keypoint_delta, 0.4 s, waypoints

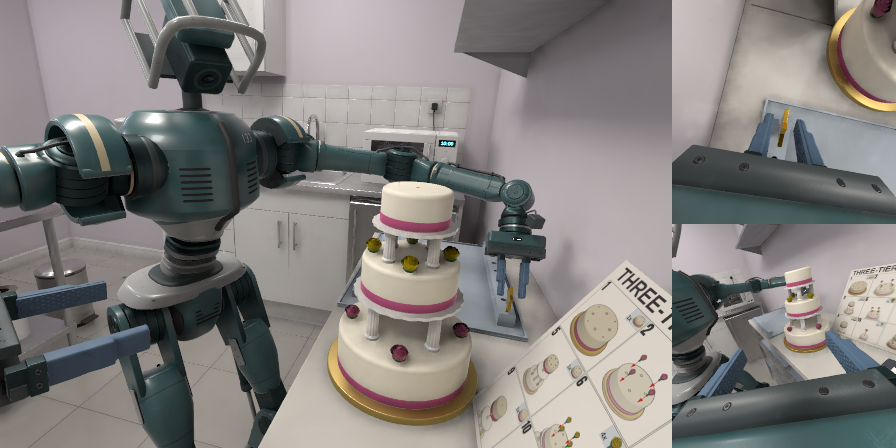R -212 199 316, 69 9 72, 72 0 -69, 110. L 378 354 692, -14 86 -49, -96 1 29, 29. Base. Camera 438, 1 30 95, 100 -4 0

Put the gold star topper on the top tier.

R500499500 L501518499498500503498500501 B500500500
